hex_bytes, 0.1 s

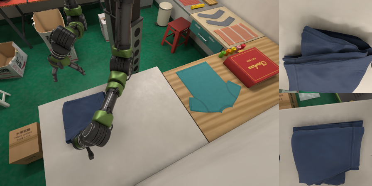R -364 607 449, 1 100 -3, 91 0 41, 126, tips 0 -75 146, 12 74 147, -12 74 147. L -218 704 131, -11 96 24, -91 -1 -40, 126, tips 0 75 145, 12 -74 146, -12 -74 146. Base. Camera 865, 4 87 50, 100 -5 0

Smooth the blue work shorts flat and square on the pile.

85080E7F380B7DF7FF0008008008008008008008008008007B277B7A580F8337FB000800800800800800800800800800800800800
